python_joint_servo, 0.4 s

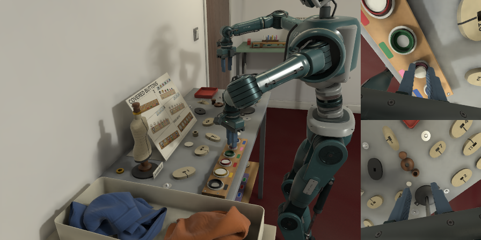R joints 105 56 -110 90 -81 82 -117, 498 -330 215, 0 0 -100, -50 -86 0, 38. L joints 77 55 -109 122 -113 69 -58, 337 214 42, -1 0 -100, 76 -65 -1, 22. Torso joints 479. Base. Camera 66 1317 661, 38 -83 -40, -92 -38 -8
right.servo_j([1.840, 0.972, -1.925, 1.576, -1.420, 1.436, -2.046])
right.gripper.move(0.038)
left.servo_j([1.343, 0.962, -1.911, 2.125, -1.976, 1.210, -1.020])
left.gripper.move(0.022)
torso.move(0.479)
base.move(0.000, 0.000, 0.000)

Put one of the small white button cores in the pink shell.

left.servo_j([1.337, 0.959, -1.913, 2.120, -1.982, 1.205, -1.020])
left.gripper.move(0.033)
